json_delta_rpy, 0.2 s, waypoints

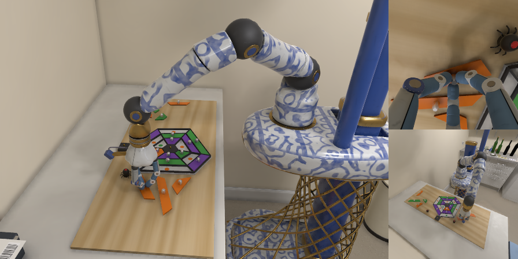R 541 256 33, 0 0 -100, -31 -95 0, 8, tips 0 -11 147, 11 6 147, -10 6 147. Base. Camera 348 993 675, 5 -86 -51, -100 -7 2

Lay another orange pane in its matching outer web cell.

{"arm": {"position": {"x": -0.9, "y": -2.9, "z": 14.7}, "rotation": {"roll": 0.0, "pitch": 0.0, "yaw": 0.5}, "grip": 0.00, "thumb": {"thumb_x": 0.0, "thumb_y": 9.3, "thumb_z": -4.4}, "index": {"index_x": -11.4, "index_y": -5.9, "index_z": -6.3}, "middle": {"middle_x": 11.1, "middle_y": -6.5, "middle_z": -7.3}}, "base": {"forward": 0.0, "left": 0.1, "turn_left": 0.0}}
